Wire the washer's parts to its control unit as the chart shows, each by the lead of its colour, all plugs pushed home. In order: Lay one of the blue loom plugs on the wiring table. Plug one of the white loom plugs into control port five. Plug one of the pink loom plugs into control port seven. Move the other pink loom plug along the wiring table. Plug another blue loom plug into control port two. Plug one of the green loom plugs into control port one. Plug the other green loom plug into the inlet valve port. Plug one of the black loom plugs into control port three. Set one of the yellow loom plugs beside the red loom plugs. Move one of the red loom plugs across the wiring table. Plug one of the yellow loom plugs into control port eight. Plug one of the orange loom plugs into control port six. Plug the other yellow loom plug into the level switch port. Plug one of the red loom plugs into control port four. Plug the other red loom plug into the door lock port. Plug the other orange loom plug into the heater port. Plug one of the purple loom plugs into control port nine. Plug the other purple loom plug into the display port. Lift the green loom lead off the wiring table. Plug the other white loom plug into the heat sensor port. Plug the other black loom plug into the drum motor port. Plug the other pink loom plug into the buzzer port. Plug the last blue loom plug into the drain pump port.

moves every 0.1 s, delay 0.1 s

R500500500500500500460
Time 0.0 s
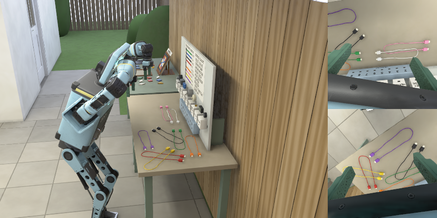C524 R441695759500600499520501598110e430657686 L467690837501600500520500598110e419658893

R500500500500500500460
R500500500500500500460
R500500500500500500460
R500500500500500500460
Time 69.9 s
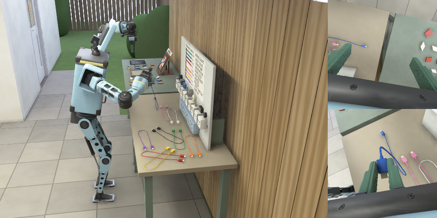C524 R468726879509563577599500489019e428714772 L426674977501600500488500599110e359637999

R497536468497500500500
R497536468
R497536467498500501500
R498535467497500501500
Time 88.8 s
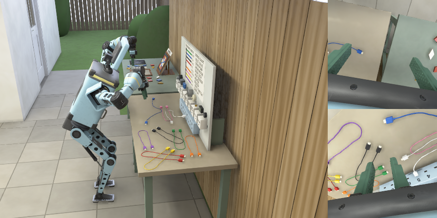C524 R463727817520598496519500598030e422706757 L426705977501600500488500599110e366676999

hold
B501498501
B501495502
B502491503
B503487504
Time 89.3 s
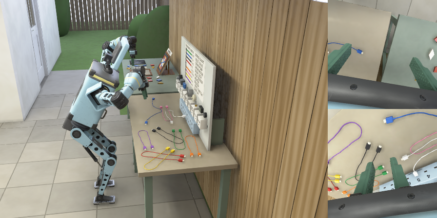C524 R464727817520598496518500598030e424706755 L426705976501600500488500599110e366676999

B503483505
B504480506
R500500499 B505478507
B505475508
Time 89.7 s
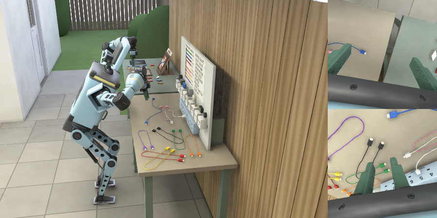C524 R467727811520598497517500599030e429706748 L427705969501600500486500599110e366676999

B506472509
B507470509
B507468510
B507466511
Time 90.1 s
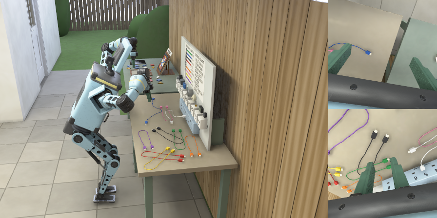C524 R474727802520598497514500599030e437706738 L429705959501600500484500599110e367676996

B507464512
B508463512
B508462512
B508462512
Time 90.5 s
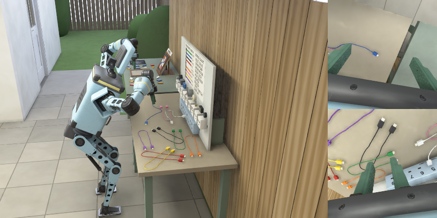C524 R482727791521598498511500599030e448706726 L432705947501600500480500598110e369676981

B509461512
B509461512
B508462512
B508463512
